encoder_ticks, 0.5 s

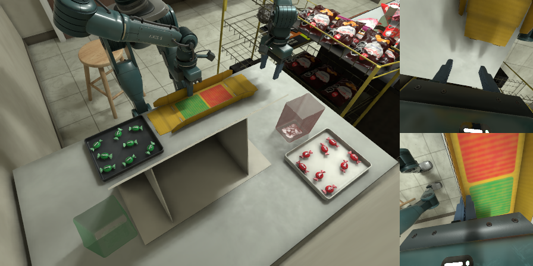R joints 82 16 -115 94 75 -64 -2, 419 -33 14, 8 -1 -100, 100 -5 8, 1. L joints 72 41 -87 78 -103 79 -55, 529 256 55, 1 2 -100, -100 5 -1, 62. Torso joints 428. Base. Camera 971 -383 652, -48 35 -81, 58 82 1
2985,2227,743,3119,2901,1320,2020,1,2864,2514,1058,2937,876,2941,1426,62,428,0,0,2048

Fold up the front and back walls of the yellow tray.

2981,2229,754,3099,2941,1312,1983,26,2871,2525,1063,3006,889,2985,1656,53,428,0,0,2048
